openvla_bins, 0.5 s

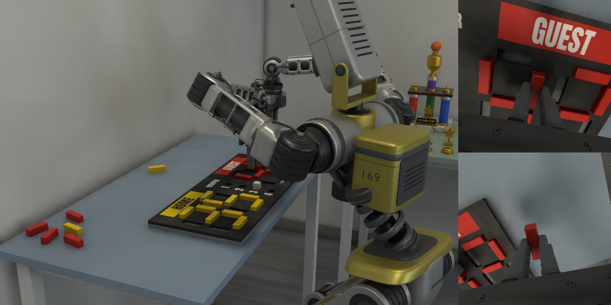R 146 -85 1816, 1 95 31, 59 -26 77, 15. L 72 35 1642, 0 95 32, 41 -30 86, 15. Base. Camera 592, 0 -95 -31

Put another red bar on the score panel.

128 128 128 128 128 128 0 128 136 131 128 128 128 0 128 128 128
